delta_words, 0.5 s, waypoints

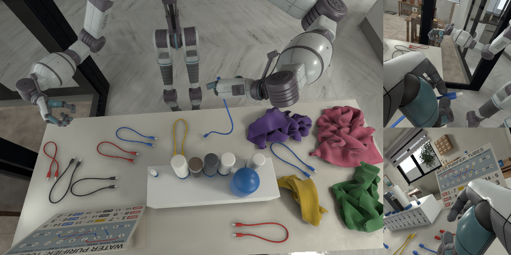R -581 785 446, 90 43 -2, 6 -17 -98, 12, tips 24 35 133, 26 81 135, 8 54 93. L 82 629 486, -17 71 68, 97 1 24, 0, tips 24 -50 133, 26 -78 135, 9 -56 79. Base. Camera 970, -5 90 43, 100 5 0

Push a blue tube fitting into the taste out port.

R down 1 tipaway 0t500499500i500500500m500500500 L up 44 away 1 tipaway 0t502486492i503514493m500500499 B500500500
